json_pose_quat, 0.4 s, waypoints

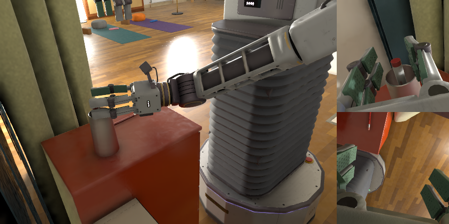R 528 -254 293, 0 0 -100, 0 -100 0, 112. L 714 -31 146, 89 -46 0, -46 -89 1, 50. Camera 911 516 430, -52 -69 -50, -78 62 -5
{"right": {"position": [0.528, -0.254, 0.293], "rotation": [0.001, -1.000, 0.000, 0.001], "gripper": 0.112}, "left": {"position": [0.714, -0.031, 0.146], "rotation": [0.172, 0.687, -0.164, 0.687], "gripper": 0.050}}

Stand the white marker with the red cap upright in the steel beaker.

{"left": {"position": [0.711, -0.031, 0.159], "rotation": [0.172, 0.686, -0.164, 0.688], "gripper": 0.062}}
